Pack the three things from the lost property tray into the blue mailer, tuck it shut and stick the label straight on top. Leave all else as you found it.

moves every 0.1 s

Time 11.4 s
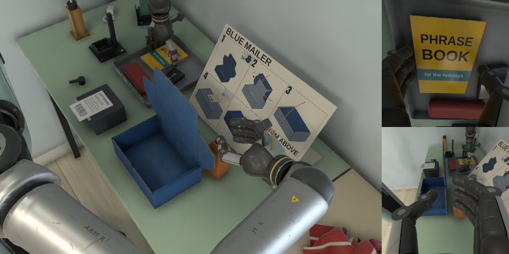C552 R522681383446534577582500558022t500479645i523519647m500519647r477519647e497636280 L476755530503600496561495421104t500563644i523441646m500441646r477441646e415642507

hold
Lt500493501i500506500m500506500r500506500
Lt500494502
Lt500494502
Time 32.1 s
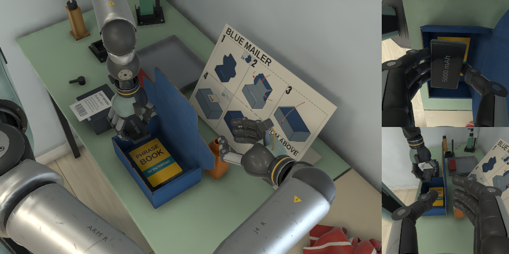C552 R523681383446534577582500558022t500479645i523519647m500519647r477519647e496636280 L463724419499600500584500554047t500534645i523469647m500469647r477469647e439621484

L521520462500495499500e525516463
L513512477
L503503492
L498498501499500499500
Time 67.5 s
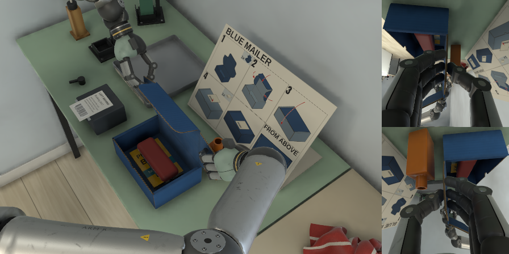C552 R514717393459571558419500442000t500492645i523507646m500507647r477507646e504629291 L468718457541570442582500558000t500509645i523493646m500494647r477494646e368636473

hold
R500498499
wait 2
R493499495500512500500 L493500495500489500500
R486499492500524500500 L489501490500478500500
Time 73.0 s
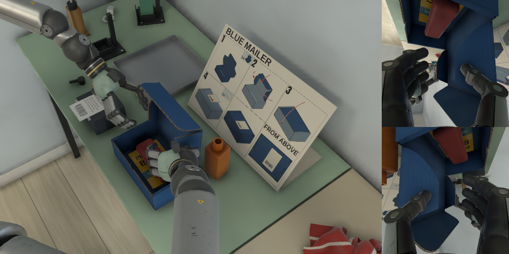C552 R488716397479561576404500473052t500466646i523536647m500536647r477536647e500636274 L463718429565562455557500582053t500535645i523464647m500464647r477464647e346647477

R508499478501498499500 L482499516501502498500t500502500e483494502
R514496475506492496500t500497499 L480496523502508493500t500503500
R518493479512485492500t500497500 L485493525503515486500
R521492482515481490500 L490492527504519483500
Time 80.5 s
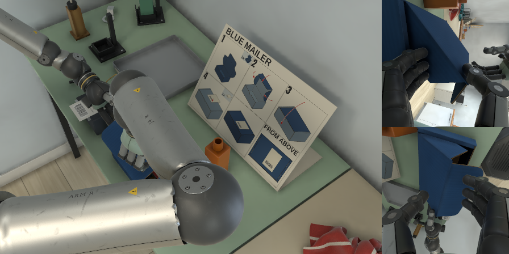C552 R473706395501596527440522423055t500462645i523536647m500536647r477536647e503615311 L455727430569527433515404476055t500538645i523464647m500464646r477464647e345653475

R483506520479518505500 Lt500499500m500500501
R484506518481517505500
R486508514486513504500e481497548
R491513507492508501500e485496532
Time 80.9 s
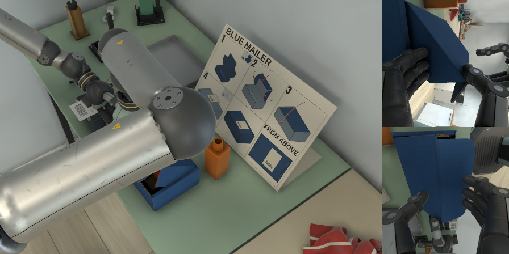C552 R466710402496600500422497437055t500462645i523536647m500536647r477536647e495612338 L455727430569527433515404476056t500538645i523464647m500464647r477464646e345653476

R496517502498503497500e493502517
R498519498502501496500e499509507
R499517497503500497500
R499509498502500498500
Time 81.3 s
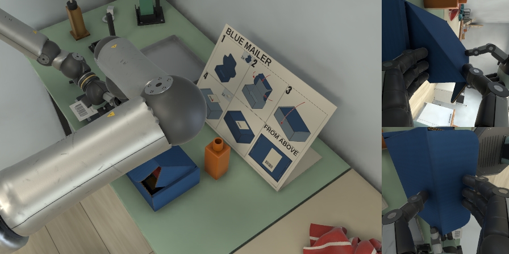C552 R465717403501600500420500440055t500462645i523536647m500536647r477536647e493614342 L455727430569527433515404476056t500538645i523464647m500464647r477464646e345653476

hold
Lm500501499
hold
hold
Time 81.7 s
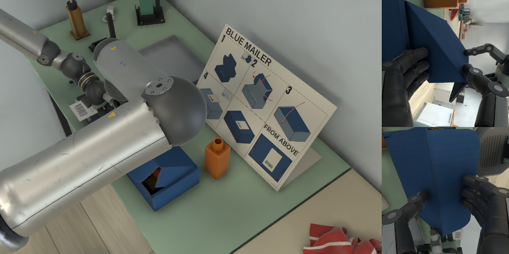C552 R465718403501600501420502440055t500463645i523536647m500536647r477536647e493614342 L455727430569527433514404476055t500537645i523464647m500464646r477464646e345653476

L494490505500499500500r500500501
R500501498501500499500 L487480512
R500505499505500493500r500501500 L483475516500499500500t500500499
R501510499509500488500t500500501r500501500 L483476515500499500500t500501500r500501500
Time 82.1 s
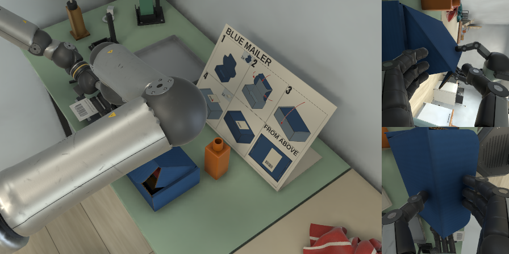C552 R465719403508600506421510440055t500463645i523536647m500536647r477536647e493614343 L449719436570527434515404476054t500537645i523464647m500465646r477464647e338648477

R502514500511500486500r500500499 L484477515500499500500t500501500
R504517502510500487500r500499500 L486478514500499500500
R504519502509500489500 L492486509
R504520502507500491500
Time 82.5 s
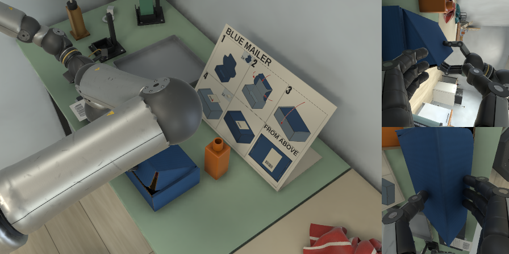C552 R467727404525595519424532443056t500462646i523536647m500536647r477536646e492618346 L444712441571528435515404476055t500538645i523464647m500465646r477464647e329643477

R501518499507500491500t500500499 L500499499
R498515497506500492500
R496508495500500499500m500499500e497504506
R497502496494500508500e504497493
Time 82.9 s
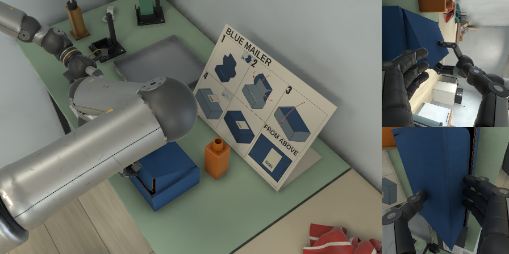C552 R466732404532592523427539445058t500461645i523537647m500537647r477536647e490622350 L444712441571528435515404476055t500538645i523464647m500465646r477464647e329643477

R498499496490500514500i500499500
R498499496489500516500t500504500
R497501496489500515500t500507500i500497500m500497500r500497500
R497503497490500514500
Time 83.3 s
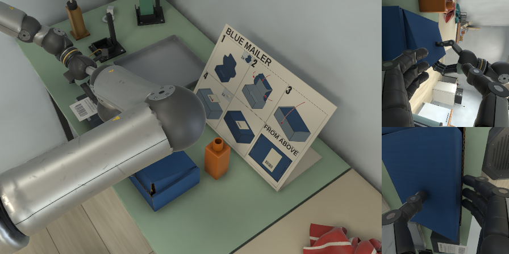C552 R465732403510599507421512440056t500461645i523535647m500535647r477535647e493622346 L444712441571528435515404476055t500538645i523464647m500465646r477464647e329643477

R496506497492500511500t500508500
R496509496495500508500t500501500i500501500m500502500r500502500
R496511496497499504500i500502500m500502500
R498512497r500502500
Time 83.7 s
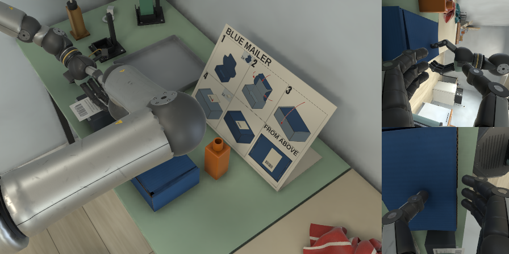C552 R463736402501600500420501439055t500462645i523535647m500535647r477535647e493625346 L444712441571528435515404476055t500538645i523464647m500465646r477464647e329643477

R499508498
R499503498t500501500
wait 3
Rt500502500
L501499498
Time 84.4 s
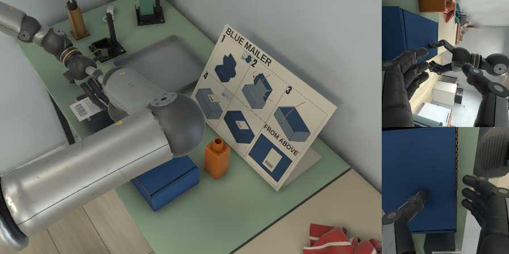C552 R463737402501600500420501439056t500461645i523536647m500535647r477536647e493627346 L444712441571528435515404476055t500538645i523464647m500465646r477464647e329643477

hold
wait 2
Rt500503500 Lt500502501i500497500m500497501r500496501
Lt500511503i500480501m500488503r500485501
Lt500522504i500460498m500475503r500455496
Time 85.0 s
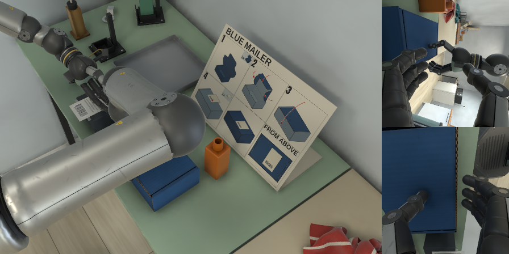C552 R463737402501600500420501439056t500462645i523536647m500535647r477536647e493627346 L444712441571528435515404476061t500540646i523459648m500461647r477460648e329643477

Lt500531500i500448489m500468500r500449490
Lt500528498i500459487m500473498r500452483
Lt500520497i500475487m500484497r500477488
Lt500511497i500486490m500493498r500487491
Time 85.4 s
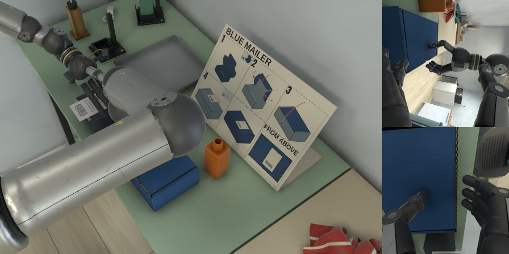C552 R463737402501600500420501439055t500462645i523536647m500535647r477536647e493627346 L444712441571528435515404476124t500571647i523406636m500428648r477404635e329643477

Li500492493r500495496
Li500491492r500492493
R500493498 L495497497496496499500t500498499i500494495m500503500r500495496
R501482498 L485495496488489498500t500494500m500507500
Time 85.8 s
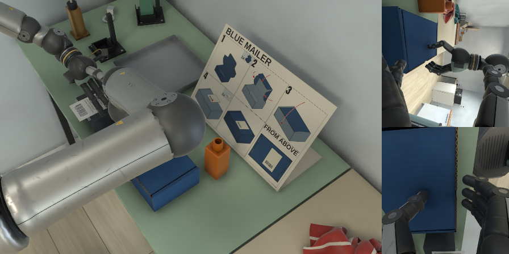C552 R463737402500600500420500439054t500463645i523536647m500535647r477536647e493626346 L444712441572526436515404479126t500574645i523400632m500427647r477398630e328644477

R508478499t500503500i500496500m500496500r500496500 L477494496482484498500t500491500m500510500
R516482499t500506500i500493500m500493500r500493500 L475494496480481498500t500490500m500510500
R526488498t500509500i500490500m500490500r500490500 L479495496479481497500t500490500m500510500
R534493498t500511500i500489500m500489500r500489500 L481497496479481497500t500492500m500511500
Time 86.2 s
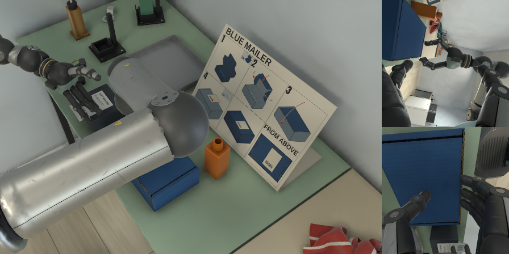C552 R470729402501600500420500439044t500468645i523530647m500530647r477530647e495621342 L434709440588507452514402511106t500563645i523398630m500439647r477398629e313650472

R537496498t500512500i500488500m500488500r500488500e504494490 L483498496480482498500t500494500m500511500
R538496498t500503500i500498500m500498500r500498500 L482499496480482498500t500494500m500511500
R537495498t500509498i500496499m500496499r500496499 L481498496481482497500t500494499m500511499
R536495497t500502500i500498500m500498500r500498500 L480499496481481497500t500493499m500511499e496517493
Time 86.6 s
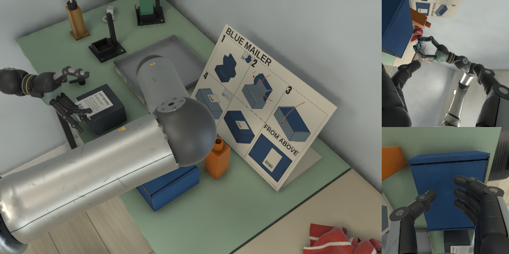C552 R486727401500600500420500439027t500477645i523522647m500522647r477522647e497619337 L427709439597493477503409541086t500556646i523398630m500452647r477397629e307657468

R536495497t500502500i500498500m500498500r500498500 L481499496480481498500t500492500m500511500e500519493
R537496498t500507498i500496499m500496499r500496499 L482499496480482498500t500491500m500511501
R529497498t500501500i500498500m500498500r500498500 L483499496480482497500t500491500m500512500
R513498498t500504499i500498500m500498500r500497500 L483499496480482497500t500491500m500512500
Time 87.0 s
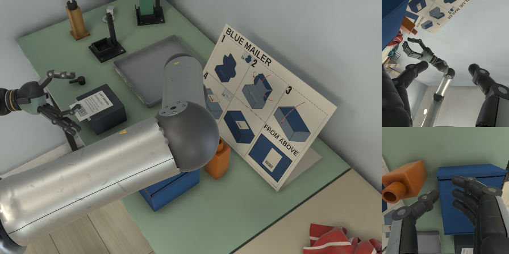C552 R501726401500600500420500439019t500482644i523519646m500518646r477518646e497619335 L419708439599488508486425565064t500548645i523398630m500465647r477397629e306665465

Rt500499501i500500501m500500501r500500501 L482499495480481498500t500491500m500512500e495529483
Rt500502500i500499500m500499500r500499500 L482498495480481498500t500491500m500511500e490531478
Rt500498501m500500501r500501500 L480499495480481498500t500490500m500505500e488532474
Rm500500499 L480498496480481497500t500489500m500504500e487531471
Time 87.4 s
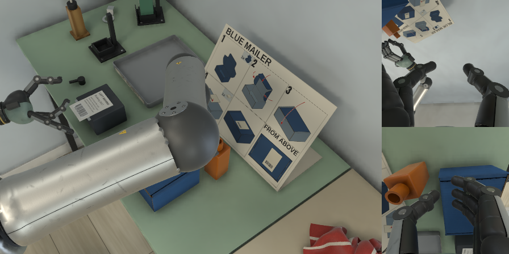C552 R501726401500600500420500439018t500482644i523518647m500518647r477518647e497619335 L412708438593491534466445577044t500539645i523398630m500477647r477397629e302677456

Rm500501500 L480499497480483497500t500488500m500502500e484527468
R500500499m500500499 L481501498480486495500t500488500e480520469
Rm500500501 L485505499480491492500t500498499m500504499e481513473
L493510500480496488500t500494498i500502501m500512496r500502502e485507480
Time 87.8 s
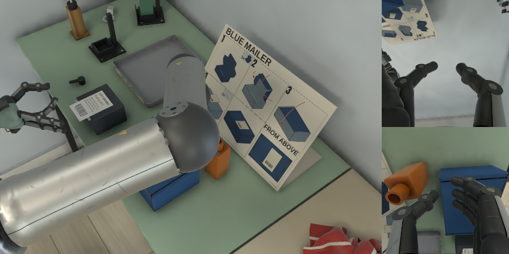C552 R502726401500600500420500439020t500480645i523518646m500518646r477519647e497619335 L402710438582500557444476580029t500527645i523398630m500480647r477397629e294685443

L498513501479499485500t500497500i500500499m500501500r500500499e489504485
L500513501478500485500t500495500i500499499m500497501e489503486
Rm500500499 L500513501478500485500e489503485
L499512501478500485500r500498498e489503485
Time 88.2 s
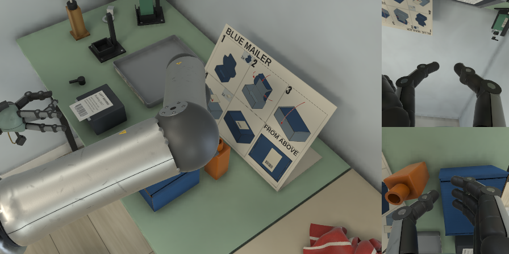C552 R502726401500600500420500439020t500480645i523518646m500518647r477519647e497619335 L402715439581500558443516580024t500523645i523397629m500481646r477401632e289687436

L499512501478500485500r500498498e489502485
L499512501478500485500t500499500e493503489
L499512501478500485500
L499512502478500484500r500498498
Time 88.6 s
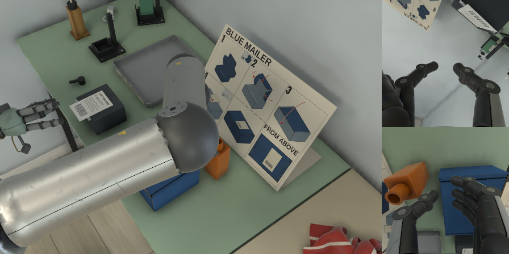C552 R501726401500600500420500439020t500480645i523518646m500518646r477519647e497619335 L401721440581500558451553569024t500522645i523397629m500480647r477402633e286689431

L499512502478501484500
L499512501478501485500r500495495
L499512501478500485500
L499511501478500485500r500494495
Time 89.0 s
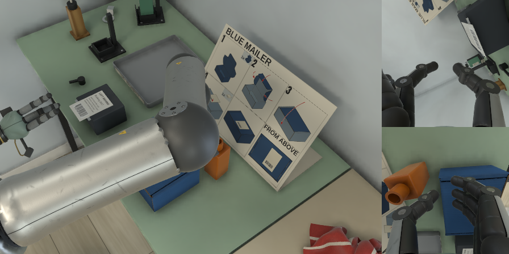C552 R501726401500600500420500439020t500480645i523518646m500518646r477519647e497619335 L401727442582500558468583546023t500522645i523397629m500480647r477403634e286690429

L500512502477500485500
L500513502477500484500r500497498
L499514502477500484500r500498498
L499516502478500485500
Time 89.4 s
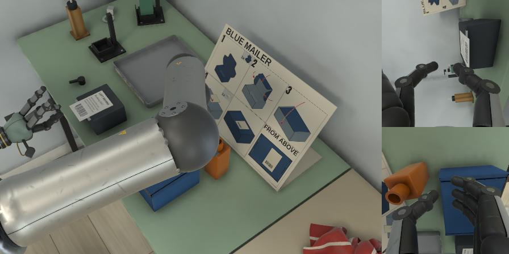C552 R502726401500600500420500439020t500480645i523518646m500518646r477519647e497619335 L401733443582500558490598515023t500522645i523397629m500480647r477399631e286692426

L499514502484500489500
L499506500493500495500r500499499
L499501499498500499500
hold
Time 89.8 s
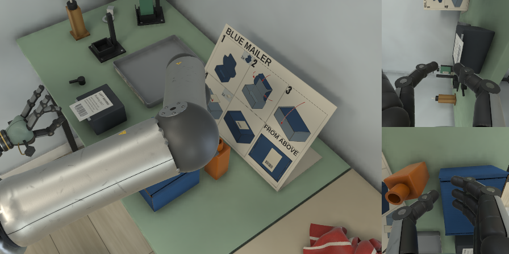C552 R502726401500600500420500439020t500480645i523518646m500518646r477519647e497619335 L401736444582500558500600500023t500522645i523397629m500480647r477398629e287693425

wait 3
R500499498
hold
hold
R500500499
hold
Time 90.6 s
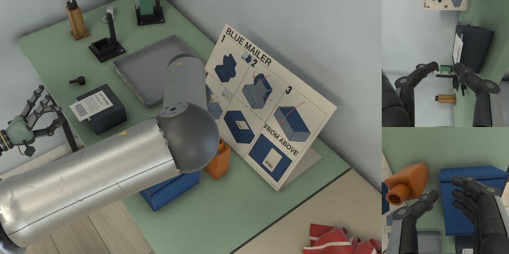C552 R502726401500600500420500439020t500480645i523518646m500518646r477519647e497619335 L401736444582500558500600500023t500522645i523397629m500480647r477398629e287693425

L500501500
L504510504e507505502
L508518508
L510517509
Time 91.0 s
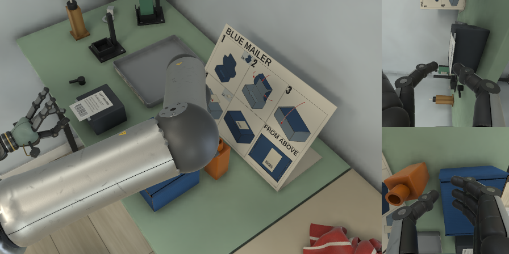C552 R502726401500600500420500439020t500480645i523518646m500518646r477519647e497619335 L403742446582500558500600500023t500522645i523397629m500480647r477397629e289696425

L510512508
L510505507
L511501507
L511499507
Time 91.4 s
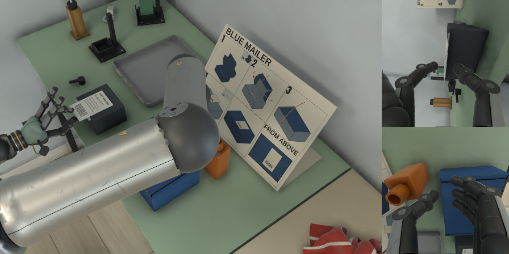C552 R502726401500600500420500439020t500480645i523518646m500518646r477519647e497619335 L407744450582500558500600500023t500522645i523397629m500480647r477397629e293698424

L511499507500501500500
L506499504
L502499501
hold
Lt500499500m500502500
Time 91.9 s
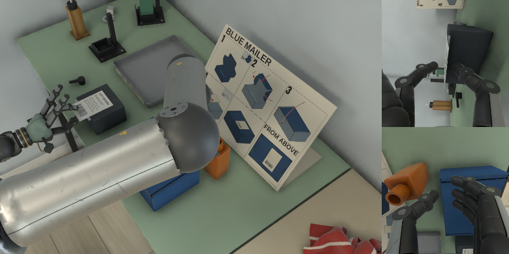C552 R502726401500600500420500439020t500480645i523518646m500518646r477519647e497619335 L410744452582500557500600500023t500522645i523397629m500480647r477397629e295699426

Lt500496500m500505500
hold
Lt500496500m500505500
Lt500496500m500505500
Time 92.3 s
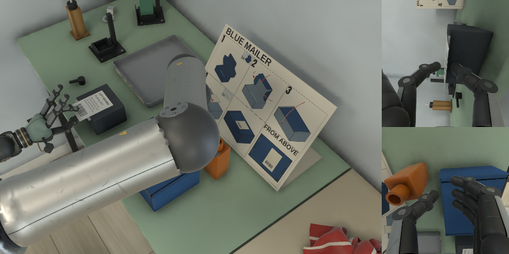C552 R502726401500600500420500439020t500480645i523518646m500518646r477519647e497619335 L410744452582500557500600500015t500518645i523397629m500485647r477397629e295699426

Lt500496500m500505500
Lt500496500m500505500
Lt500496500m500505500
Lt500496500m500505500
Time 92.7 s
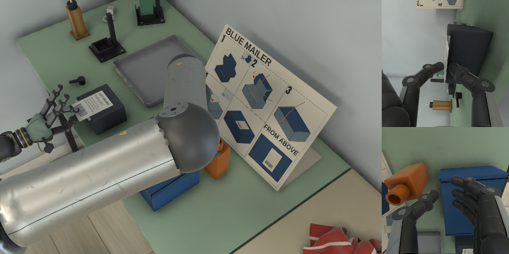C552 R502726401500600500420500439020t500480645i523518646m500518646r477519647e497619335 L410744452582500557500600500005t500514645i523397629m500491647r477397629e295699426

Lt500496500m500505500
Lt500496500m500504500
Lt500496500
Lt500496500m500501499
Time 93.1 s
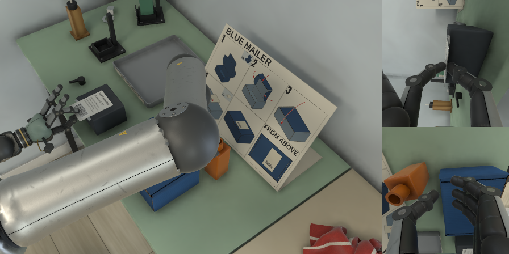C552 R502726401500600500420500439020t500480645i523518646m500518646r477519647e497619335 L410744451582500557500600500000t500510645i523397629m500494647r477397629e295699426

Lt500495500m500501499
Lt500498499i500502501m500506497r500501501
Li500505504m500508497r500505505
Lt500498498i500506505m500509497r500506505
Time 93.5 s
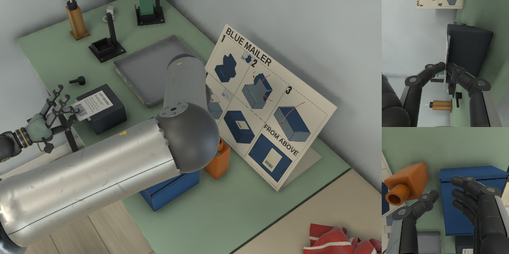C552 R502726401500600500420500439020t500480645i523518646m500518646r477519647e497619335 L410744452582500557500600500000t500509645i523400631m500494647r477400631e295699426

L499498499m500507498r500506505
L498491498i500505504r500504503
L496482497i500506504r500504503
L494475495
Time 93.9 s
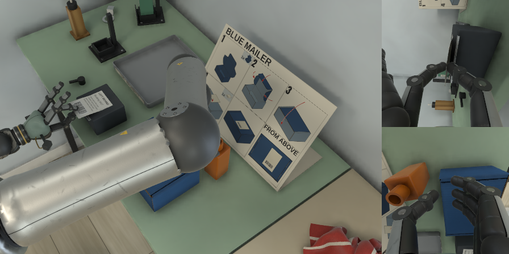C552 R502726401500600500420500439020t500480645i523518646m500518646r477519647e497619335 L409739451582500557500600500000t500510645i523407636m500496647r477405636e293697427

L493472493r500504502
L500472490i500502501r500503502
L509474485e503501502
L522480478500499500500e512513493
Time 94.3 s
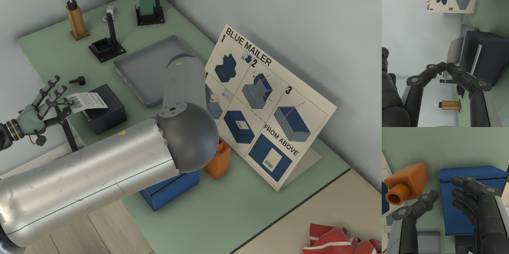C552 R502726401500600500420500439020t500480645i523518646m500518646r477519647e497619335 L411728446582500557500600500000t500510645i523409638m500496647r477408638e290694429

L532485473e521523484
L537488469
L537490468
L537492468
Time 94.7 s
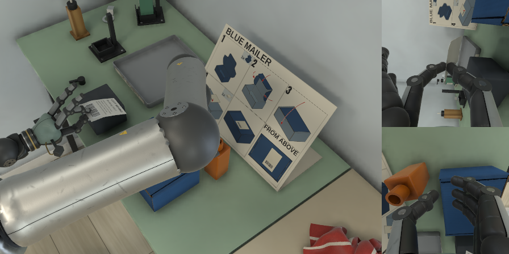C552 R502726401500600500420500439020t500480645i523518646m500518646r477519647e497619335 L427724433581500558500600500000t500510645i523410638m500496647r477409638e301705420

L537493470
L538494469e537523474
L537496469500500500500e539520474
L537498469e539516472
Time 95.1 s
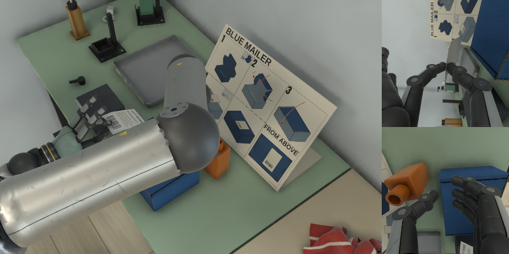C552 R502726401500600500420500439020t500480645i523518646m500518646r477519647e497619335 L444722421581500559500600500000t500510645i523410638m500496647r477409638e316715408

L537499468500500499500e539513471
R499499499 L537501469e540510471
L537503470500500500500e540507471
L536505470e539504471
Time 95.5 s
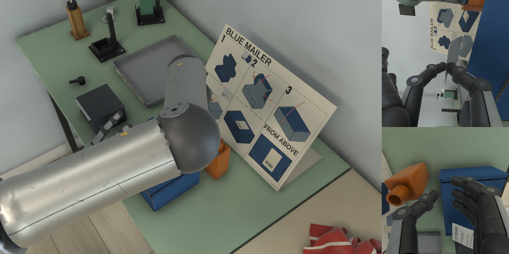C552 R502726401500600500420500439020t500480645i523518646m500518646r477519647e497619335 L461723408581500559500600500000t500510645i523410638m500496647r477409638e333719395

L533506472500500500500e536501473
L520504482
hold
hold
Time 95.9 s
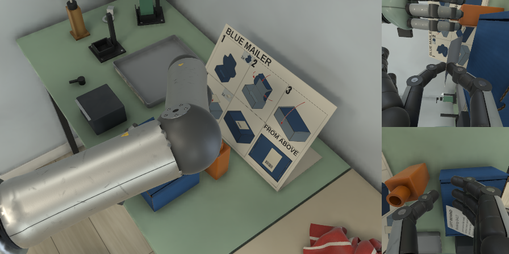C552 R502726400500600500420500439020t500480645i523518646m500518646r477519647e497619335 L468725401580500559500600500000t500510645i523410638m500496647r477409638e343720387

hold
hold
hold
hold
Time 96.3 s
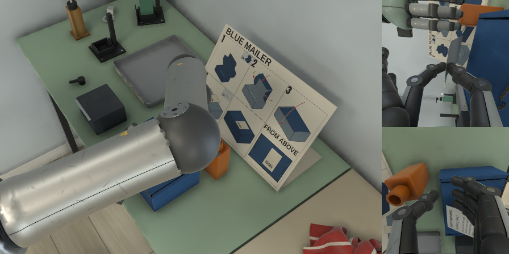C552 R502726401500600500420500439020t500480645i523518646m500518646r477519647e497619335 L468725401581500559500600500000t500510645i523410638m500496647r477409638e343720388

L498499501
hold
hold
hold
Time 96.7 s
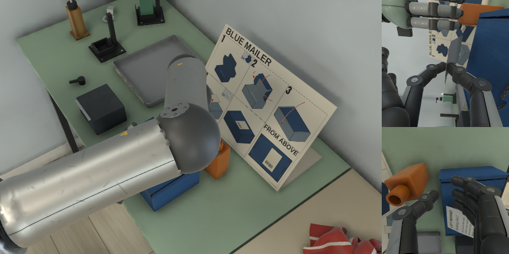C552 R502726401500600500420500439020t500480645i523518646m500518646r477519647e497619335 L468725402581500559500600500000t500510645i523410638m500496647r477409638e342720388

R491500508 L498501501497499505500
R483502517 L496503502494499509500
R480503521 L495503501492499511500
R481502520 L495504501492499511500
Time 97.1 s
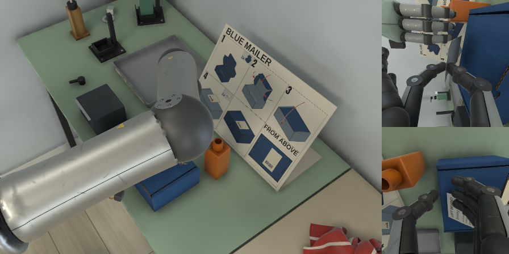C552 R496727407500600500420500439020t500480645i523518646m500518646r477519647e495620340 L467727402579516560487599490000t500510645i523410638m500496647r477409638e342720386

R482503518 L495505499492500511500
R484504516 L495506497492500510500
R487506514 L496506497493500510500
R489508512 L497506497493500510500
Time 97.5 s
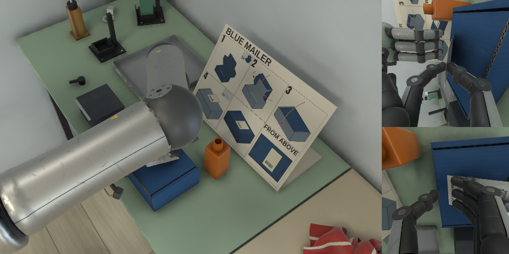C552 R490729414500600500420500439020t500480645i523518646m500518646r477519647e492623348 L465730401575532557474595481000t500510645i523410638m500496647r477409638e342719382

R491510510 L496507497493500509500
R492510509 L496507498494500508500e506499495
R495510505 L497504499e505500499
R497511501 L499500500499500501500
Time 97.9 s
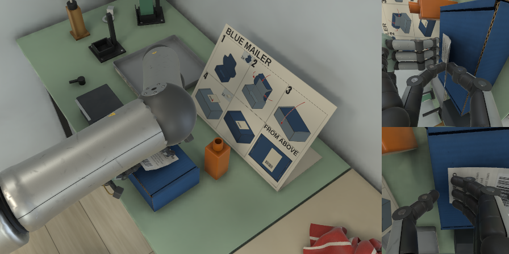C552 R487735417500600500420500439020t500480645i523518646m500518646r477519647e489626352 L464733401571545554464589473000t500510645i523410638m500496647r477409638e344719379

R499511499 L499500499
R499511499e498504504
R499507499e498504503
R499504500500500500500i500501500e499505502 Lt500495498r500501500
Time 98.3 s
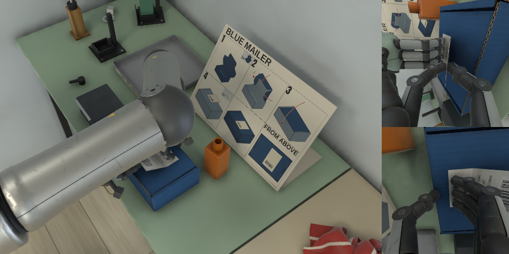C552 R487737417500600500420500439020t500480645i523518646m500518646r477518646e489628353 L464734401571545554464589473000t500511645i523410638m500496647r477409638e344719379

Rm500500501r500500501e499503502
Ri500501501
hold
R499504499 Lt500496499m500503499
R499506499m500500501 L499497500t500499500m500501500
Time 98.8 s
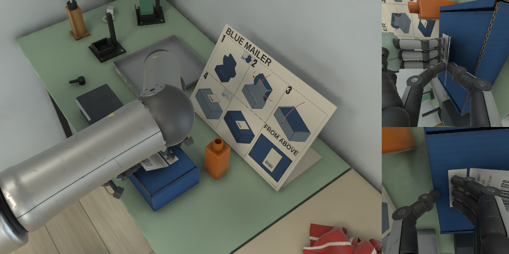C552 R487737417499600500420499439020t500480645i523517646m500518646r477518646e489628353 L464734401571545554464589473000t500510645i523410638m500495647r477410638e344719379

R499507500r500500501 Lt500501500m500499500
L500497500
Ri500502501 L500496501t500501500
L500496501t500501500m500498500
